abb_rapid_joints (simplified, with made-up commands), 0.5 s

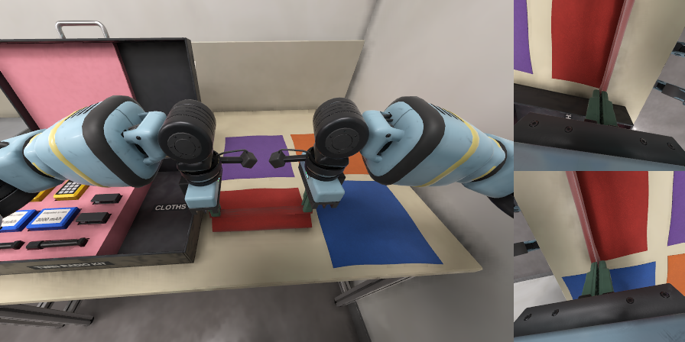R joints 118 34 -79 115 91 -99 -13, 446 -120 76, 0 1 -100, 100 6 0, 2. L joints 119 31 -80 116 91 -98 -1, 434 95 78, 0 0 -100, -100 -7 0, 2. Torso joints 339. Base. Head 0 45. Camera 218 0 422, 71 0 -71, 0 -100 0
T_ROB_R: MoveAbsJ [117.6,34.5,-79.2,115.2,90.6,-98.5,-13.0], v10, fine, tool0;
T_ROB_R: g_MoveTo 2.4;
T_ROB_L: MoveAbsJ [118.9,30.7,-80.3,115.8,91.1,-98.2,-1.1], v10, fine, tool0;
T_ROB_L: g_MoveTo 2.3;
Set_torso [338.7];
Set_base [0.0,0.0,0.0];
Set_head [0.0,45.1];

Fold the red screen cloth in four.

T_ROB_R: MoveAbsJ [116.6,32.7,-81.4,108.0,87.7,-96.3,-18.6], v80, fine, tool0;
T_ROB_R: g_MoveTo 0.5;
T_ROB_L: MoveAbsJ [117.8,29.9,-82.5,109.2,88.3,-96.1,-7.2], v80, fine, tool0;
T_ROB_L: g_MoveTo 0.0;
Set_base [0.1,0.1,0.0];
